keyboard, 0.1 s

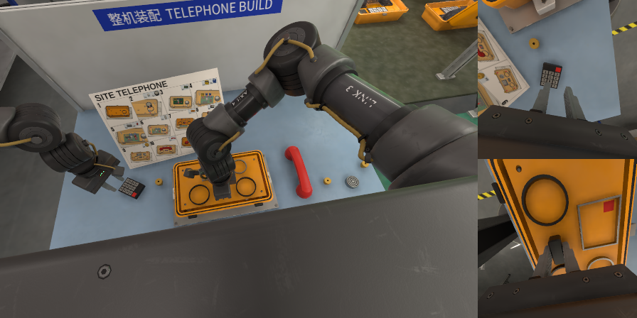R -54 664 217, 0 100 0, -18 0 98, 22. L -395 627 226, 0 100 0, -41 0 -91, 28. Base. Camera 1559, 0 90 45, 100 0 0

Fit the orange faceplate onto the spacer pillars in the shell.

R> f2 x13
